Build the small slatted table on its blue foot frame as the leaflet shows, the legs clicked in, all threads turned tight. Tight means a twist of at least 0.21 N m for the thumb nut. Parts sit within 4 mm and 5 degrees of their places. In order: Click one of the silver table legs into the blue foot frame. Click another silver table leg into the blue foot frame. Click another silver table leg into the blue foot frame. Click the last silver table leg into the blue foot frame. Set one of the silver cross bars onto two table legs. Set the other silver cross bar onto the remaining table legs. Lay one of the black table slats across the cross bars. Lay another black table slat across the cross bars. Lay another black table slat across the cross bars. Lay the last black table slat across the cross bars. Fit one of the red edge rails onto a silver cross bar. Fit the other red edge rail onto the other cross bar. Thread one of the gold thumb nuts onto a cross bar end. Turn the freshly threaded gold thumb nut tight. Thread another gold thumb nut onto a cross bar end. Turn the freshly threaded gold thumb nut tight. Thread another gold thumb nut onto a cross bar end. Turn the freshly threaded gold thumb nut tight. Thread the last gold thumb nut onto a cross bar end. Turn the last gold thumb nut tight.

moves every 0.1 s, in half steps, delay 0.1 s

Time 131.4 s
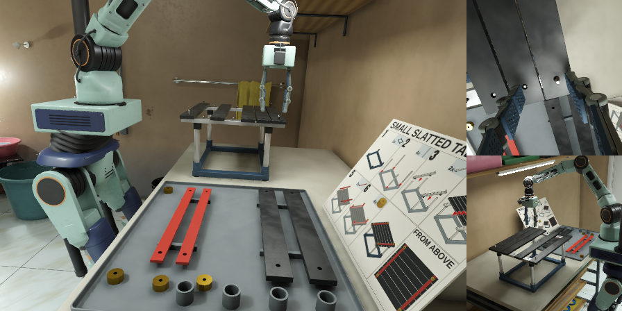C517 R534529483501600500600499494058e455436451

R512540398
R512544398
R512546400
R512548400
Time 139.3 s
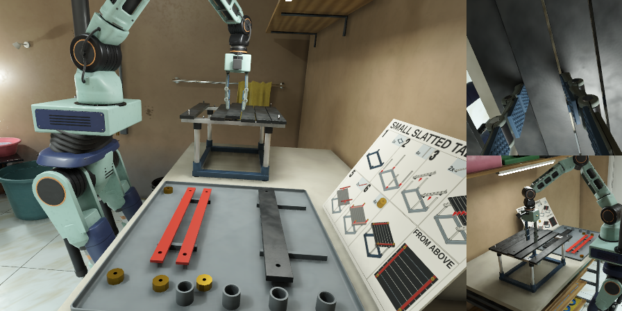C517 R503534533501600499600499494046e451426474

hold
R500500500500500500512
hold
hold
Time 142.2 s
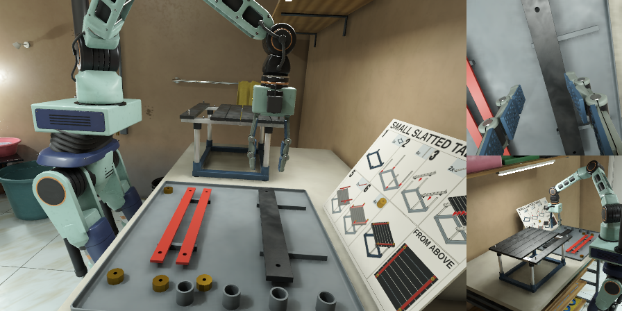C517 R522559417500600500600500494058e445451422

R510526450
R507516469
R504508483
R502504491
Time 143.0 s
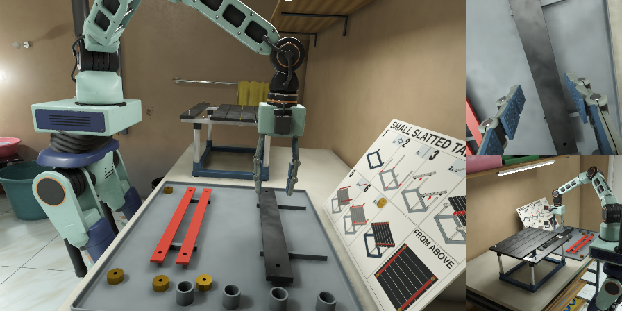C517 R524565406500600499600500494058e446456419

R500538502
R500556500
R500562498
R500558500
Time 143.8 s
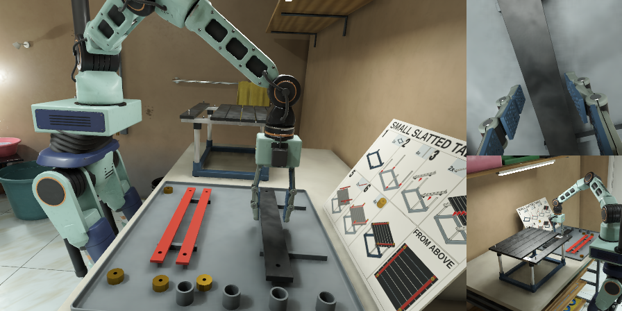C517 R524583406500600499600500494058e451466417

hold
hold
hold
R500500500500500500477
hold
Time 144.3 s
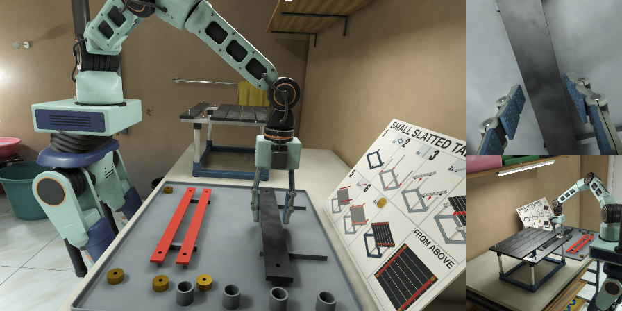C517 R524583406501600499600499494058e451466417

hold
hold
hold
hold
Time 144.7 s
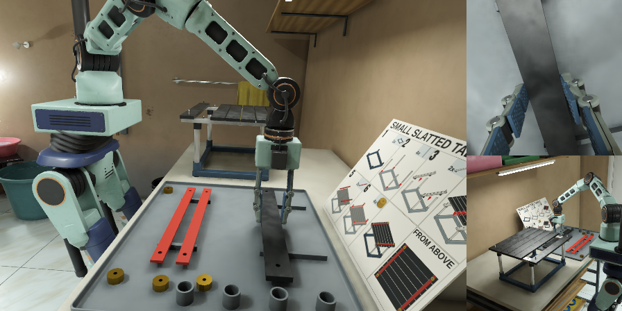C517 R524583406501600499600499494046e451466417

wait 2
R500480500
R500456500
R499428504e480462503
R499410511
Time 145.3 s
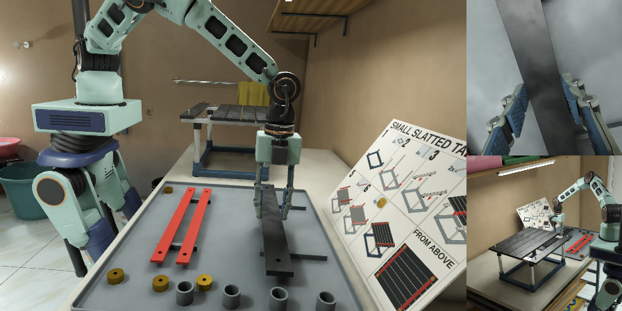C517 R524577406501600499600499494046e448461418

R496390516
R494380518
R493374520
R492374525
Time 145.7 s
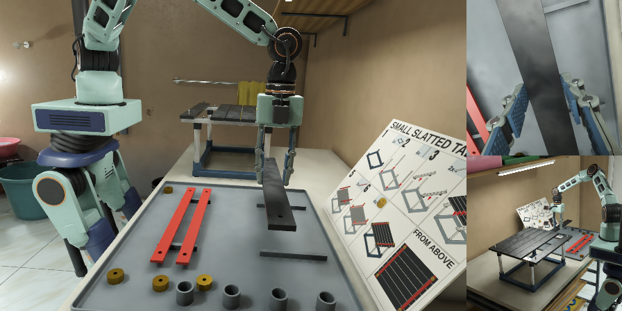C517 R523553410501600499600499494046e442446423

R486382536e468444529
R482394554
R471430583
R463464608
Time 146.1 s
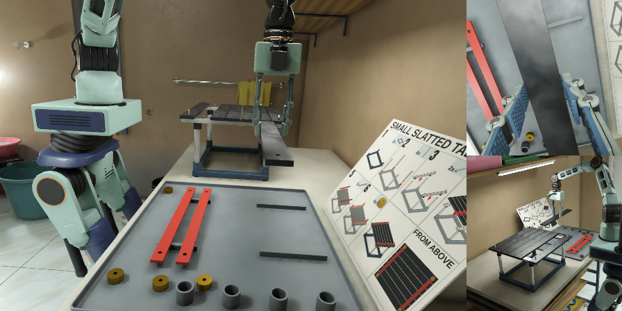C517 R519529419501600499600499494046e434433431

R457486620
R456494620
R456498620
R456498620502500501500e480468544
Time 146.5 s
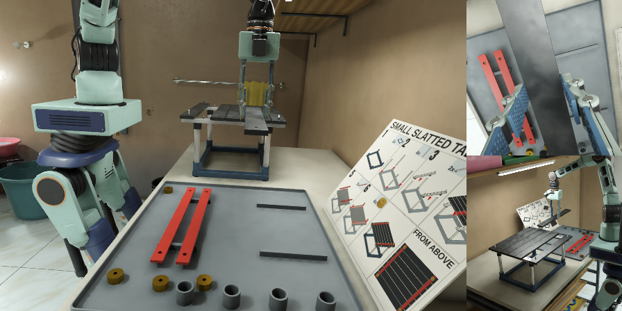C517 R510526445501600498600499494046e428422443

R456498620
R457500618
R457500620
R457498620
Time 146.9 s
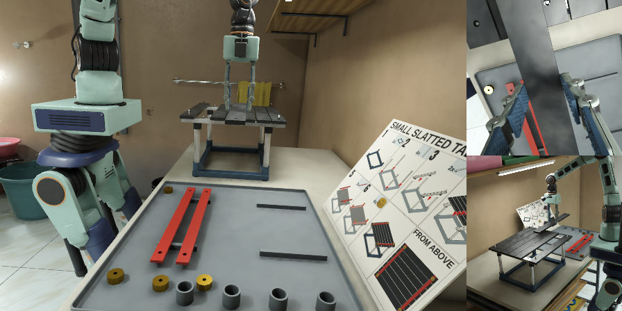C517 R501527471501600499600499494046e424416454

R456498620
R455498618
R457498620
R457500620
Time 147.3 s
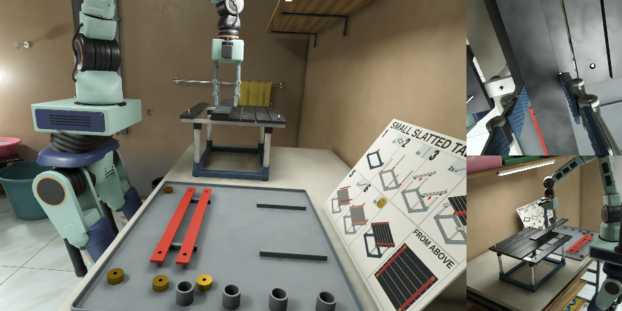C517 R491526497501600499600499494046e423413465

R456500620e515500529
R458500615
R462504604
R469510590
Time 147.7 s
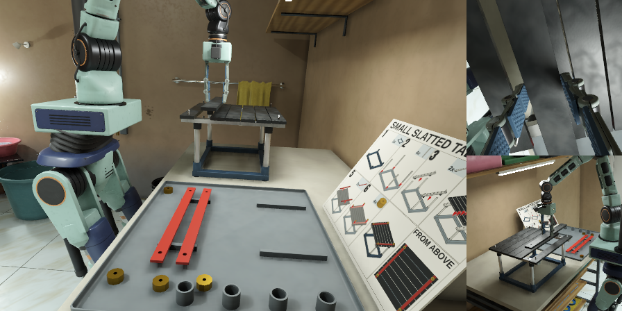C517 R482527523501600499600499494046e427413472

R478516563
R486520536
R494518516
R499510504
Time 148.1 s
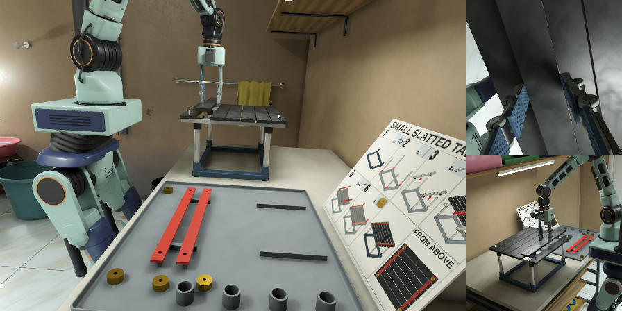C517 R478530535501600500600499494046e432415476

hold
hold
R500500500
hold
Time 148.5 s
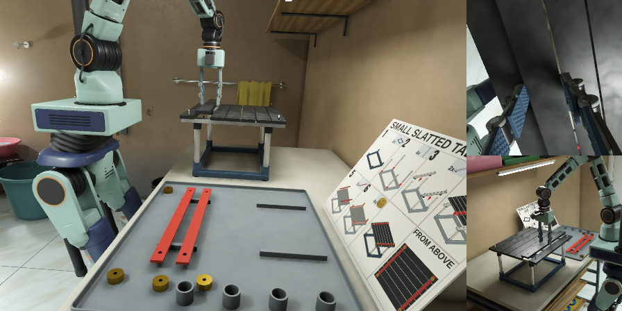C517 R478531535501600500600499494046e433415476

hold
R500504500
R500512500
R500516500498498500500
R500516500
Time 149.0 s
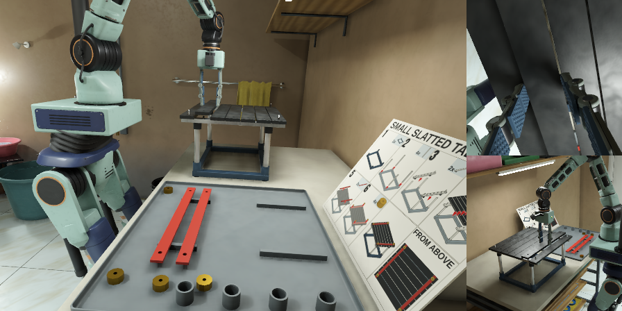C517 R478533535501600500600499494046e434416476

R500510500
hold
hold
R500502500500500500512
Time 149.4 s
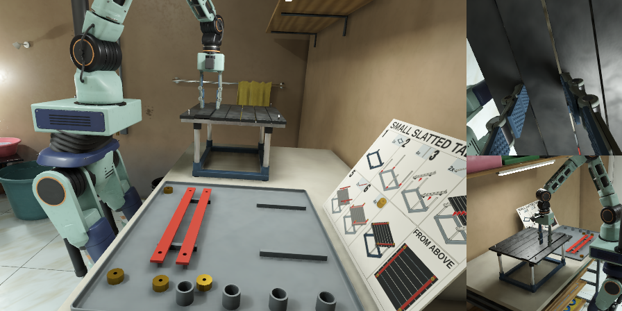C517 R478535535501600499600499495046e435416476

hold
hold
hold
hold
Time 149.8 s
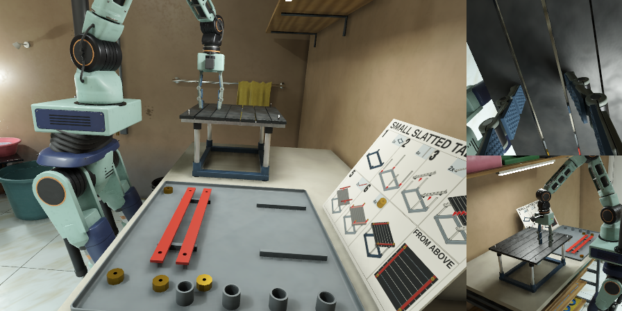C517 R478535535501600499600499495058e435416476

hold
R501482498
R506468490
R521474460
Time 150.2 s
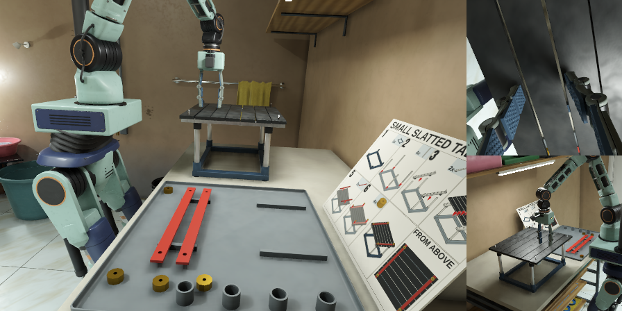C517 R478531534501600499600499495058e433415476

R536492427
R543502407
R541504401500500500477e489502457
R535504401
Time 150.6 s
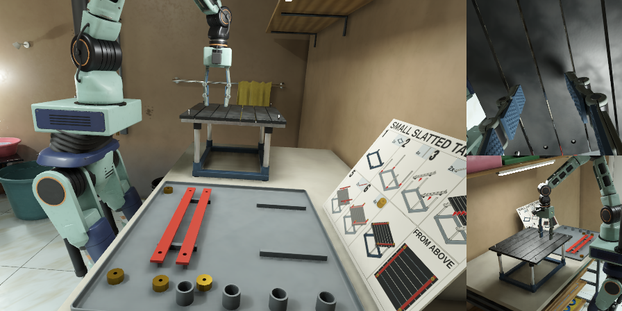C517 R486531518501600499600499495058e430414471

R530506396
R525504393
R521504392500502500500
R515504393
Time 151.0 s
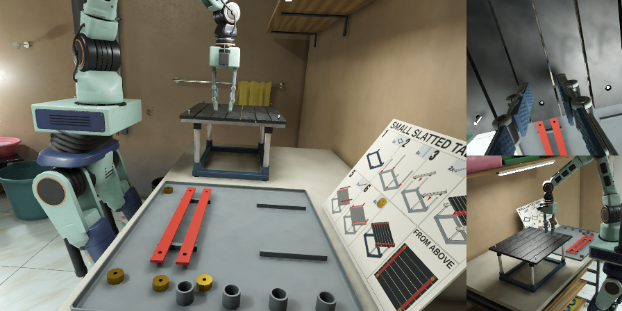C517 R492532493501600500600499494035e425415460

R507508393
R496520394
R491534397e490510459
R488544402e497516453
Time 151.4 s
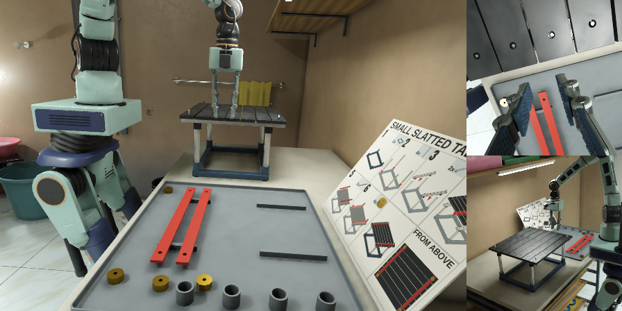C517 R492536470500600500600500494035e422416452

R485548405
R479550406
R473552408
R468552411
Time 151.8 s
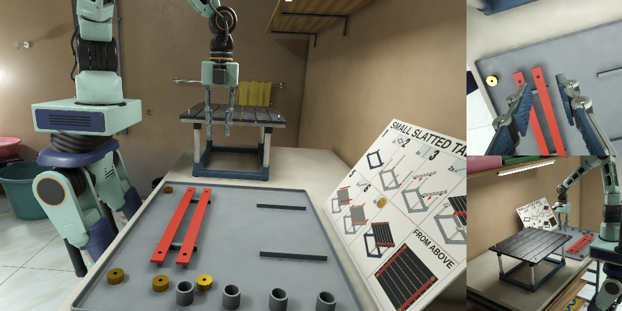C517 R488547449500600500600500494035e421420442

R464550412
R459550411
R458550414
R457550416
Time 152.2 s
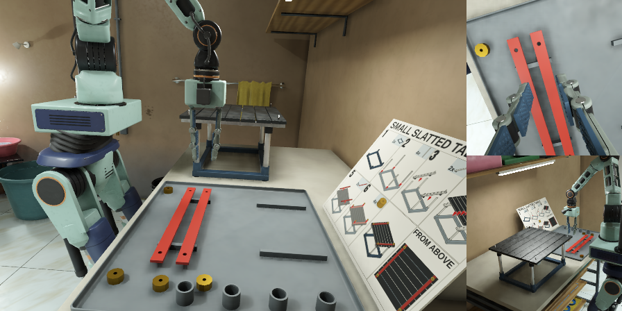C517 R480557432500600500600500494035e419423435

R457550416
R461544425e481528457
R466536438e483526463
R475526457
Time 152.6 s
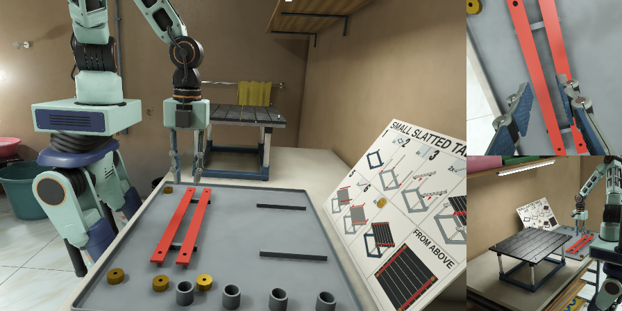C517 R470568413500600500600500494035e414431423

R485516473
R492508485
R496504493
hold
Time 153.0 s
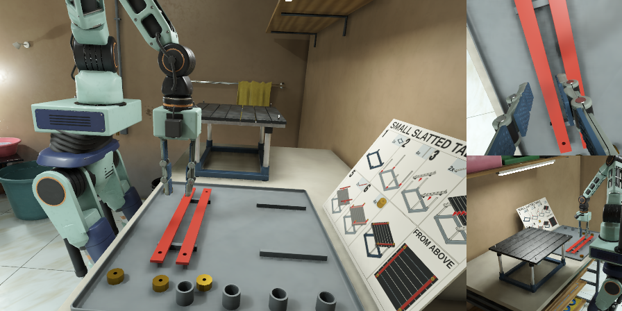C517 R468570409500600500600500494035e413433421

hold
hold
hold
R500514500
R500530500
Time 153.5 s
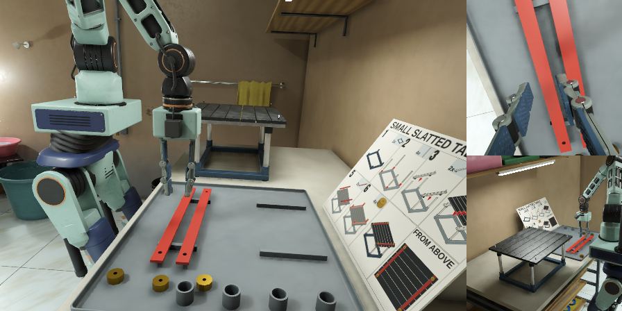C517 R468571409500600499600500494035e414433420

R500546500
R500550500
R498544500
R500532500
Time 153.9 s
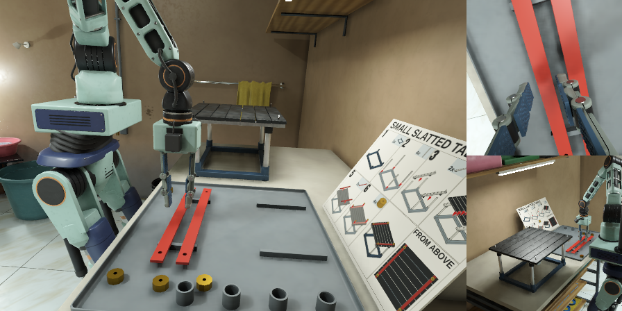C517 R468580409500600500600500494035e420439417

R500522498498500500500
R500516500
R498510500
hold
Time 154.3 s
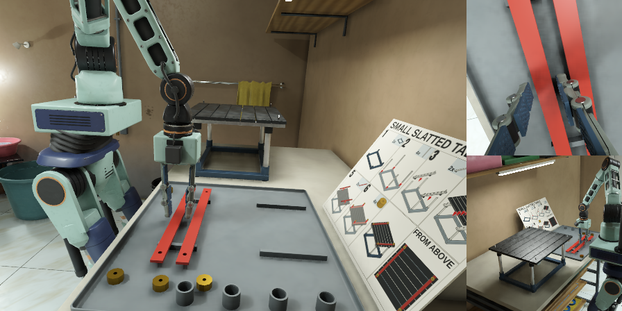C517 R468585409500600499600500494035e422441416

hold
R502498500500500500477
hold
R500500500
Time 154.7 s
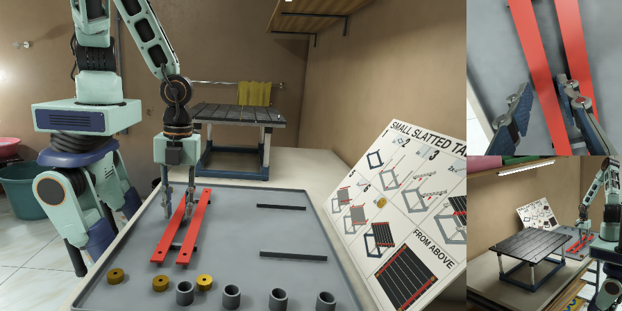C517 R468585409500600499600500494034e422441416

hold
hold
hold
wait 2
R500480500
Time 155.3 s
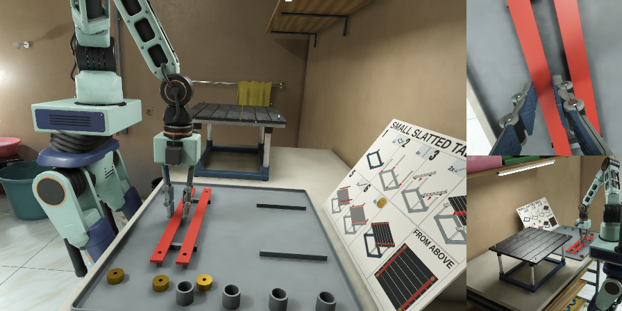C517 R468585409500600499600500494023e422441416

R502458501500498500500
R509434512500492500500
R519418526500484500500
R528402538500476500500
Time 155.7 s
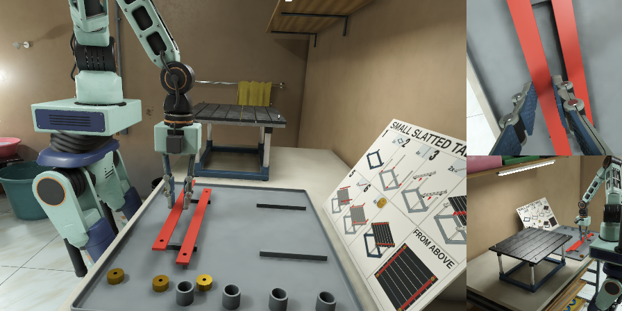C517 R469574411500600498600500498023e417433421

R534394545502472500500e463456540
R535390549502470501500e464460540
R537390549502468501500
R540390552502468500500
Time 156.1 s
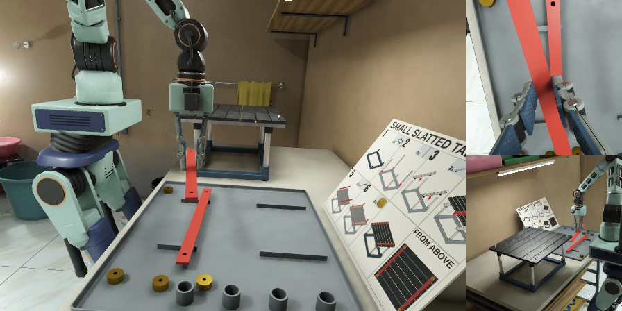C517 R476551421500600498598500519023e410423432

R543396557502470500500
R547416575502468500500
R551442590502468500500
R547466608500468502500
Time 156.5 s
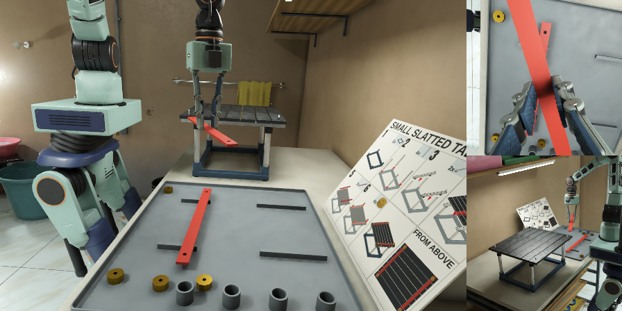C517 R485531435501600499591500542023e410418441

R538482618500468500500
R532492622502470500500
R526496623502470500500
R521498625502470500500e544508512
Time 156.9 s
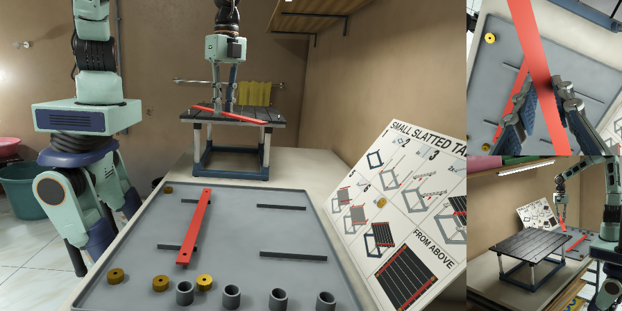C517 R494527461500600498579501562023e419418445

R513498627502468500500
R502498625502468500500
R494498627502468500500
R492498628502470500500
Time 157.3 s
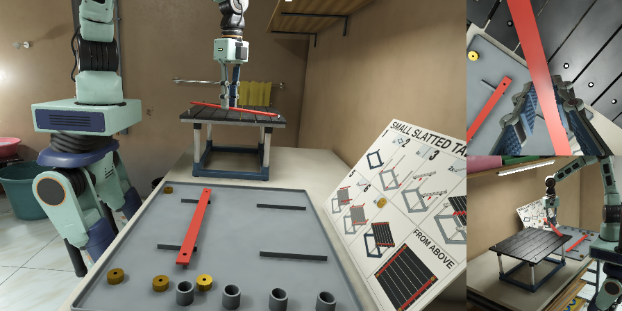C517 R496527488501600499562501579023e428419451

R496498627502470500500
R502498625502470500500
R508500626502468500500
R513500627502468500500
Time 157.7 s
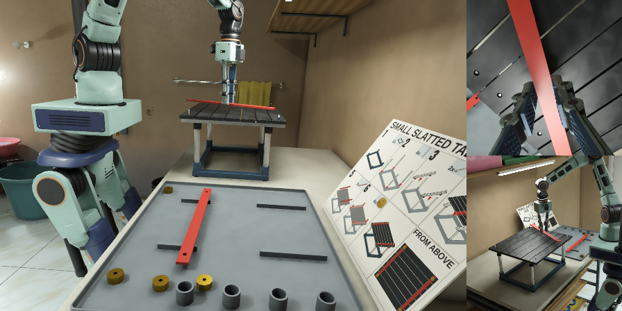C517 R496527516501600499542501591023e442423460

R519498627502468500500
R521498627502470500500
R522500624502470500500e569550570
R522500624501472498500
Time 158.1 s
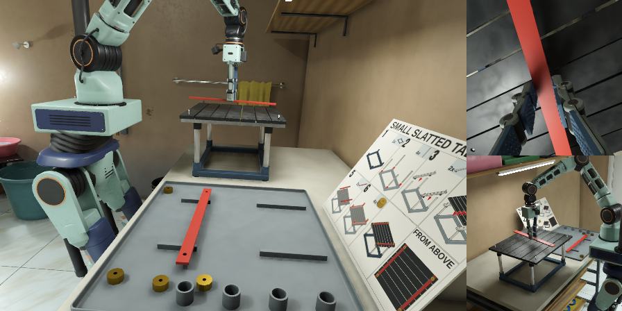C517 R499526540500600499523501597023e454429470

R523500620501478498500
R518500607501488498500
R516500591
R513502563
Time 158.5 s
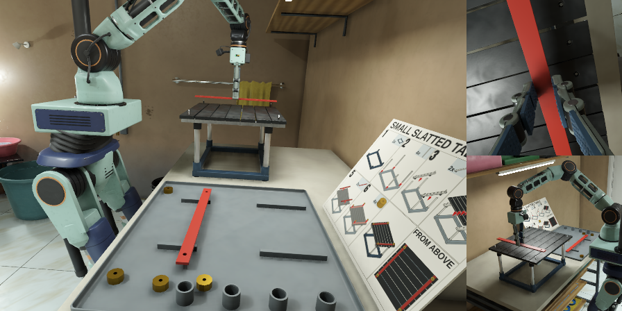C517 R504527566500600499507501600023e465440489

R509506537
R504508517
R501506504
R500502500
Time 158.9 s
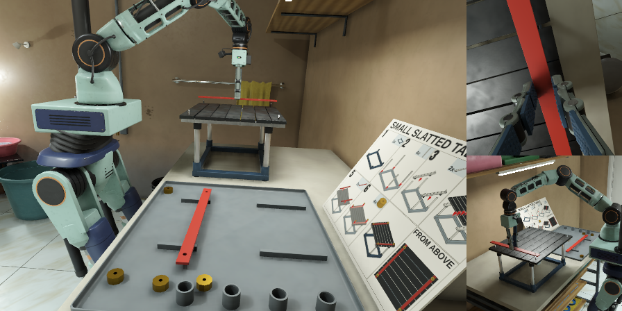C517 R506528576501600500507500600023e467445498

hold
R500500500
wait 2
R500506498
R498512499498498500500
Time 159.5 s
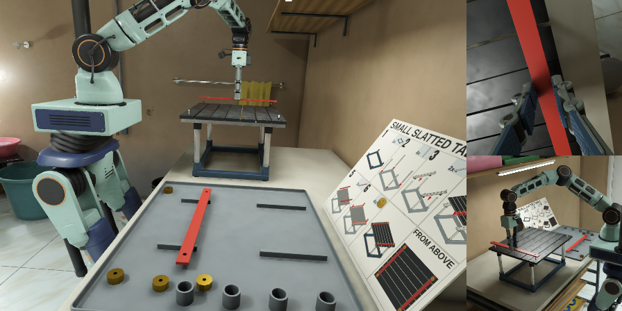C517 R506528576501600500507500600023e467445498

R498518500
R500520500
R500522500
R500518500
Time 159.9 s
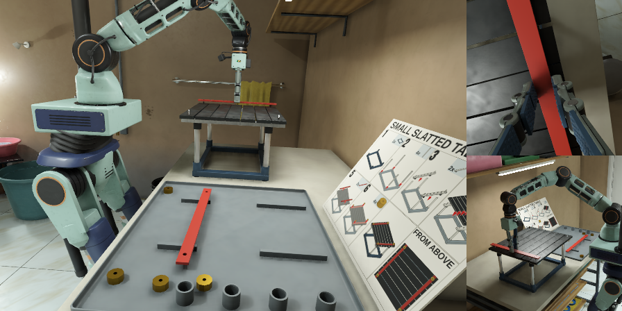C517 R506532575501600499506501600023e468446498

R498512500
hold
hold
hold
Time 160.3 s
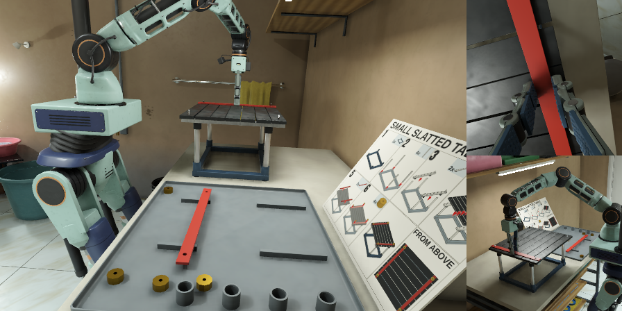C517 R505534575501600499506500600023e468447498

R500502500500500500515
hold
hold
hold
hold
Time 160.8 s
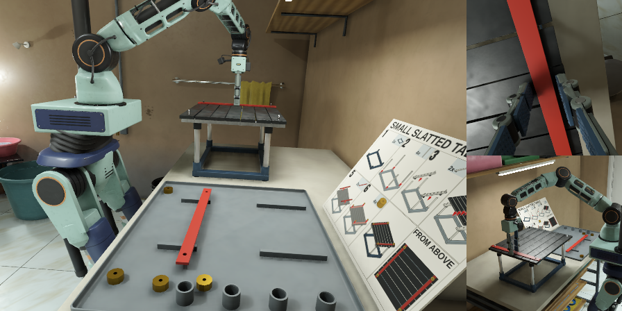C517 R505534575501600500506500600038e468447498

hold
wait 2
R500482498
R500468490500502500500
R495472456500512500500e489474457
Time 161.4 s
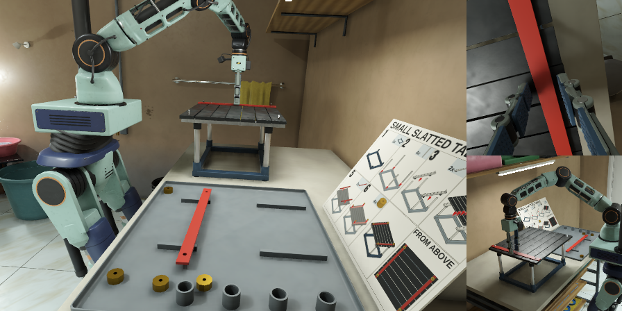C517 R505531575501600500506500600038e467445497

R490490416500522500500
R487500388500530502500
R484500378500534502500
R483502372500536502500
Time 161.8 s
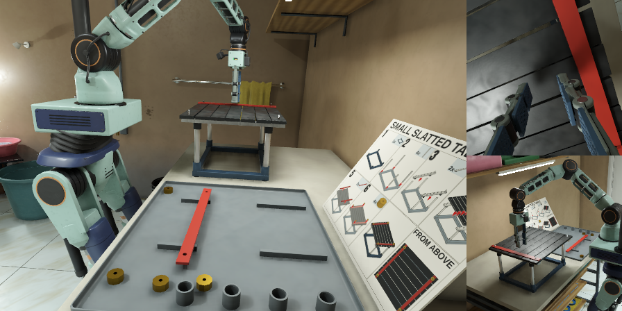C517 R503530553501600500527500596038e461435480

R483502372499536502500e445456419
R483502374499534502500e441462428
R485504372498534500500e435462436
R487502373498534500500
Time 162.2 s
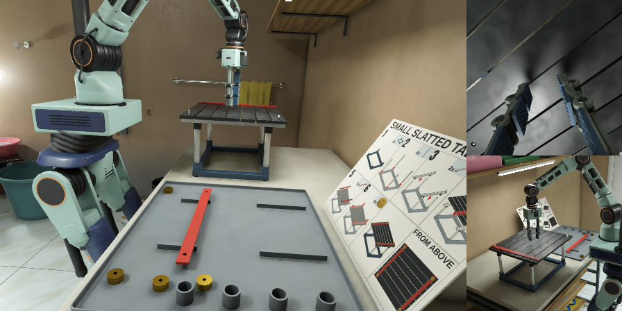C517 R499531525501600500551499586038e447425463

R494502374499536502500
R499504372499536502500
R503504371500534502500
R508504372498534500500
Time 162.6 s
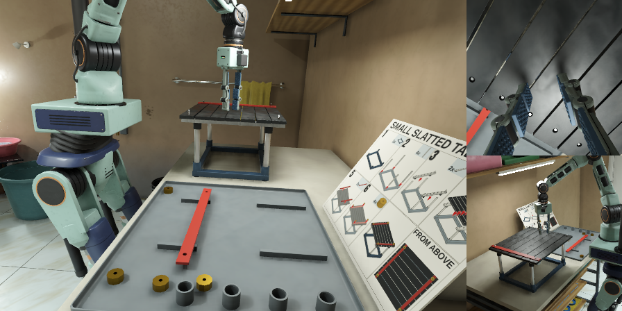C517 R498531501501600500569500572038e437421456

R510504372498536500500
R504508375498534500500
R496514375498534500500e469502466
R485534380498534500500
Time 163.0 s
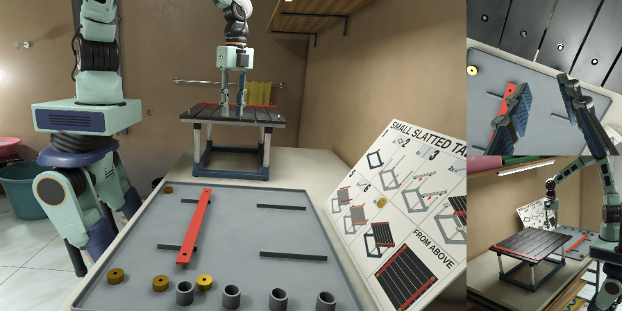C517 R498533470500600500587500549038e426419447

R477552388498534500500
R474562395498536500500
R472566396498536500500
R470568394498536500500
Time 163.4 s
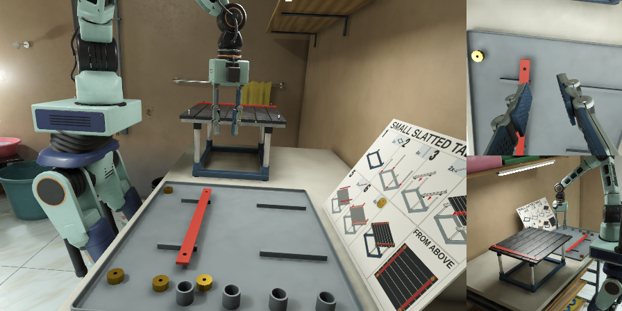C517 R494544449500600500596500527038e424422441

R468566395498534499500
R466566397498534499500
R465564400498532500500
R467558409498522500500
